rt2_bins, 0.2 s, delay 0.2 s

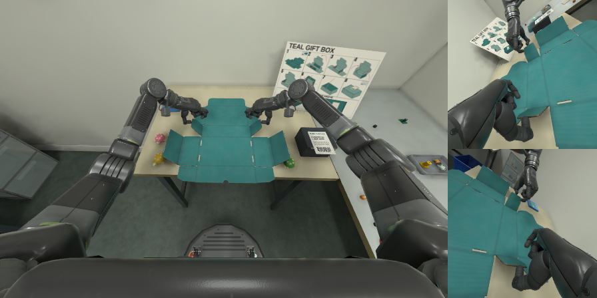R 592 -149 62, 5 11 -99, 36 93 12, 27, tips 16 18 106, 16 77 107, 6 43 74, -10 40 66, -21 39 59. L 593 127 62, 5 -11 -99, -34 93 -12, 27, tips 17 -18 106, 16 -77 107, 6 -44 74, -10 -40 66, -21 -39 60. Base. Head 0 52. Camera 89 0 557, 57 0 -82, 0 -100 0

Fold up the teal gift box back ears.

0 131 145 128 128 128 114 184 129 127 129 128 128 128 128 128 128 128 128 128 128 128 128 131 112 128 128 128 141 183 129 129 128 128 128 128 128 128 128 128 128 128 128 128 128 128 128 128 128 128
